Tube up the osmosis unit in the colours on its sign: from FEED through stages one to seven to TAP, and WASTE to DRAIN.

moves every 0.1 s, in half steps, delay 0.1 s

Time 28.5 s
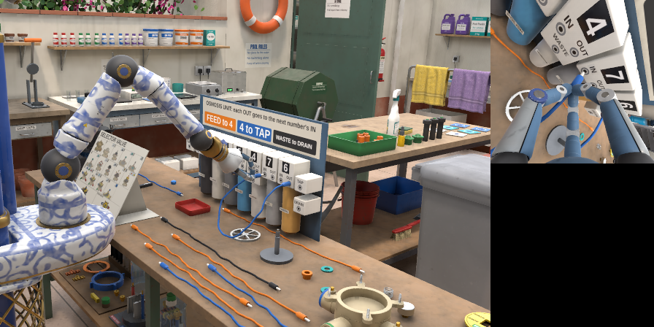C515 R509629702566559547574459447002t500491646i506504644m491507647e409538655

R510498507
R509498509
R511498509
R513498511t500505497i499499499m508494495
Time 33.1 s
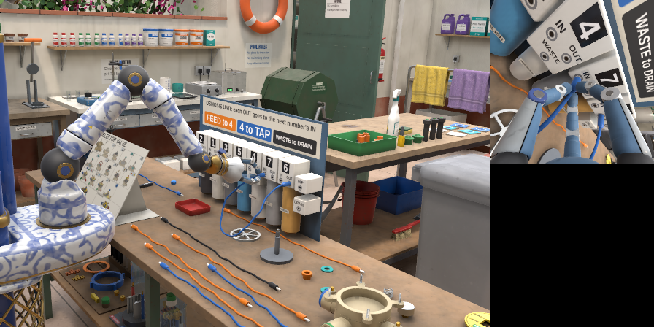C515 R512631704574534558567453443008t500490648i513508646m491506648e415546663

R508496505t500509495i489494495m511493493
R509496509t500507496i491495497m510493494
R513498513i494497498m509493495
R517500517
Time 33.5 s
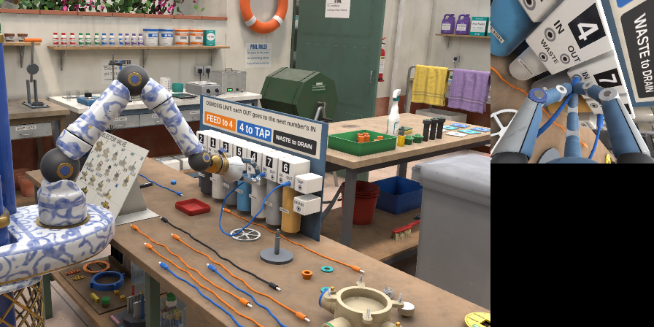C515 R513630704574535558567453442005t500491647i510505645m491506647e415546663

R520500522t500507497
R522500524
R520500522
R524500526
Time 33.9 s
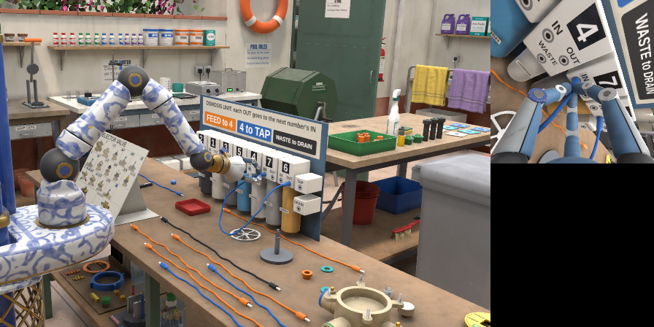C515 R514630705574535557567453442005t500490647i509504645m490505647e416546664

R528500528
R526502528
hold
hold
R526502526502498498500
